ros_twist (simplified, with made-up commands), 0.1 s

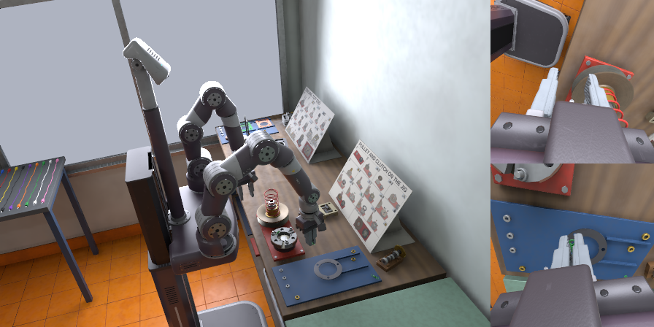R 406 -152 110, 0 -1 -100, 94 34 0, 8. L 233 189 130, 0 0 -100, 99 17 0, 39. Base. Camera 43 -1240 1188, 12 84 -53, 97 -21 -11

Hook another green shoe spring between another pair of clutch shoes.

right_twist: {linear: {x: -0.139, y: 0.131, z: 0.029}, angular: {x: 0.01, y: -0.03, z: 1.22}}
right_gripper: {position: 0.000}
left_twist: {linear: {x: 0.000, y: 0.000, z: 0.000}, angular: {x: 0.00, y: 0.00, z: 0.00}}
left_gripper: {position: 0.039}
cmd_vel: {linear: {x: 0.000, y: 0.000}, angular: {z: 0.00}}
